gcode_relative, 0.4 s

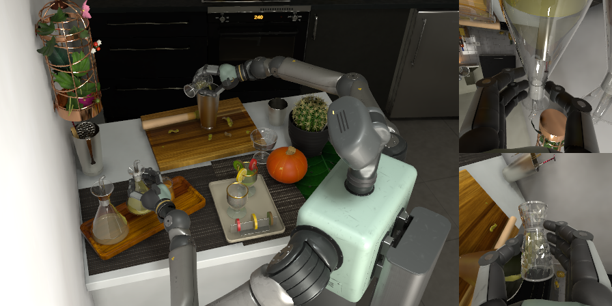R 828 -403 257, 78 53 -33, 40 -2 92, 32, tips 0 -26 145, 23 22 146, 0 24 146, -23 22 146. L 733 41 177, 93 -35 -6, 35 94 0, 25, tips 0 24 145, 23 -24 146, 0 -18 146, -23 -20 147. Base. Camera -203 923 1403, 42 -62 -66, -82 -57 2

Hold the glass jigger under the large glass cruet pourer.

T1 G91 G1 X-0.1 Y-6.4 Z4.0 A11.7 B-0.7 C-0.1 S17.2
T2 G91 G1 X-0.1 Y0.8 Z-8.1 A0.0 B0.0 C0.0 S10.2
